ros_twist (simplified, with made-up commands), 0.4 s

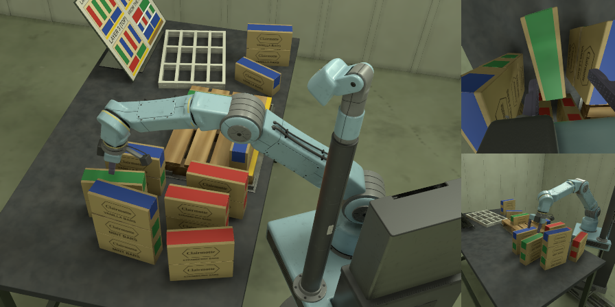R 367 615 935, 8 17 -98, 93 -38 1, 72. Base. Camera -735 663 2072, 66 -24 -71, -31 -95 3

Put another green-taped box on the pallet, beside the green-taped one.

twist: {linear: {x: -0.015, y: 0.030, z: -0.035}, angular: {x: -0.06, y: 0.02, z: 0.05}}
gripper: {position: 0.072}
cmd_vel: {linear: {x: 0.000, y: 0.000}, angular: {z: 0.000}}
